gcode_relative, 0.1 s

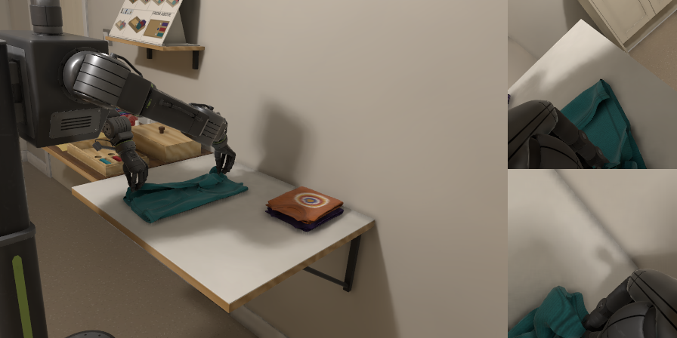R 623 19 831, -16 -2 -99, 97 17 -16, 0, tips 13 35 106, 18 44 106, 4 42 106, -11 38 102, -24 40 92. L 297 70 829, 0 0 -100, -6 100 0, 0, tips 12 -31 105, 18 -42 106, 3 -40 106, -10 -38 103, -23 -40 92. Base. Camera -352 -1037 1385, 69 63 -35, 69 -72 7

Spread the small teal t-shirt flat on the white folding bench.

G4 P0
